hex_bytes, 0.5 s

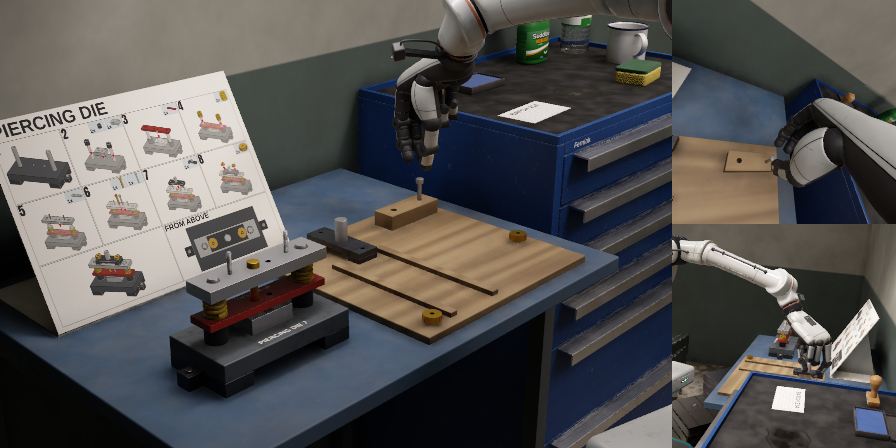R 135 526 1602, 0 100 -1, -33 1 94, 22, tips 22 45 177, 34 89 178, 8 88 178, -14 57 94, -30 55 85. Base. Camera 645, 0 38 93, 100 1 0

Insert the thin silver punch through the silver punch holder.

7E880C88D800800800D65800800800800800800800800800800800800800800800800800800
